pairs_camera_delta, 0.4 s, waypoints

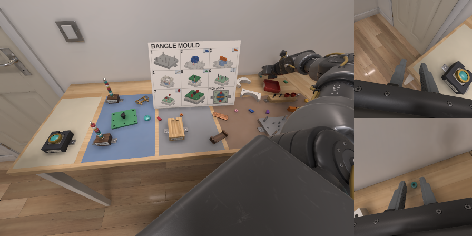R 552 -282 865, 3 -13 99, 100 3 -3, 29. L -583 139 388, -52 5 85, 72 -52 46, 29. Base. Head -35 48. Camera 490, 0 -66 -75

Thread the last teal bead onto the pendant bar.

R: position x=-1 y=+3 z=+16 rotation rx=+0.1 ry=+0.0 rz=+0.0 | L: position x=+0 y=+0 z=+0
